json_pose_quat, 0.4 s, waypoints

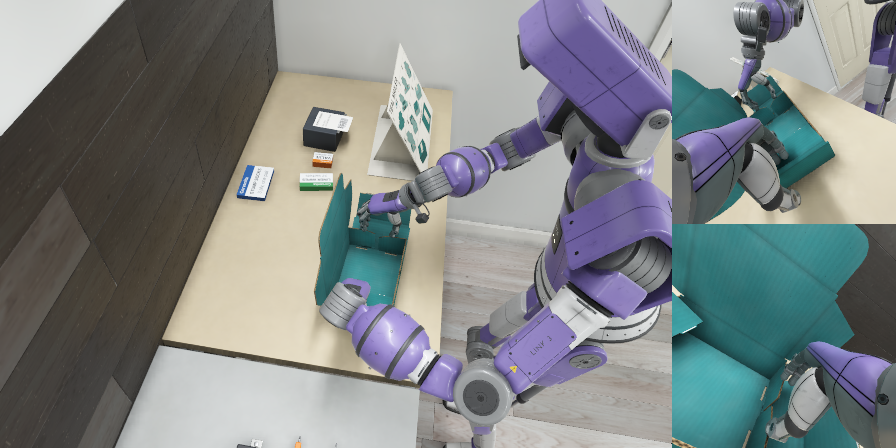R 408 -146 87, 5 0 -100, 99 -16 4, 58, tips 15 10 124, 21 83 125, 4 83 125, -12 84 122. L 429 121 94, 1 -1 -100, 8 100 0, 47, tips 15 -16 125, 21 -78 125, 4 -78 126, -13 -78 122. Base. Camera 389 756 1147, 9 -65 -76, -99 -16 1
{"right": {"position": [0.408, -0.146, 0.087], "rotation": [0.015, 0.761, 0.649, 0.017], "gripper": 0.058, "thumb": [0.015, 0.010, 0.124], "index": [0.021, 0.083, 0.125], "middle": [0.004, 0.083, 0.125], "ring": [-0.012, 0.084, 0.122]}, "left": {"position": [0.429, 0.121, 0.094], "rotation": [0.004, 0.041, 0.999, -0.002], "gripper": 0.047, "thumb": [0.015, -0.016, 0.125], "index": [0.021, -0.078, 0.125], "middle": [0.004, -0.078, 0.126], "ring": [-0.013, -0.078, 0.122]}, "base": [0.000, 0.000, 0.000]}

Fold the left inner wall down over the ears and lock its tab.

{"right": {"position": [0.407, -0.147, 0.078], "rotation": [0.012, 0.762, 0.648, 0.012], "gripper": 0.055, "thumb": [0.015, 0.014, 0.124], "index": [0.021, 0.085, 0.126]}, "left": {"position": [0.429, 0.121, 0.083], "rotation": [0.003, 0.041, 0.999, -0.003], "gripper": 0.048, "middle": [0.004, -0.079, 0.125], "ring": [-0.013, -0.079, 0.122]}, "base": [0.000, 0.000, -0.001]}
